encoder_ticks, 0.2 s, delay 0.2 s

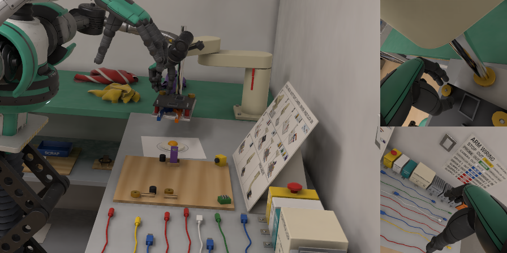R joints 13 98 35 94 98 -95 9, 394 -472 456, 0 0 -100, 100 0 0, 96, tips 15 -12 123, 21 106 124, 4 106 125, -13 107 122, -28 104 102. L joints 109 80 -112 91 -107 113 -33, 366 559 134, 1 1 -100, 76 -65 1, 32, tips 15 -23 124, 24 -71 125, 7 -70 125, -10 -40 65, -21 -39 59. Torso joints 293. Base. Camera 566 -1638 713, -4 95 -31, 99 7 8
2192,3167,2445,3117,3160,966,2148,96,15,-12,123,21,106,124,4,106,125,-13,107,122,-28,104,102,3289,2963,770,3081,825,3337,1672,32,15,-23,124,24,-71,125,7,-70,125,-10,-40,65,-21,-39,59,293,0,0,2048

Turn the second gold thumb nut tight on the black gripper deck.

2191,3167,2444,3117,3160,967,2148,96,15,-12,123,21,106,124,4,106,125,-13,107,122,-28,104,102,3312,2933,734,3027,884,3349,1734,32,15,-23,124,24,-71,125,7,-71,125,-10,-40,66,-21,-39,59,294,0,0,2048
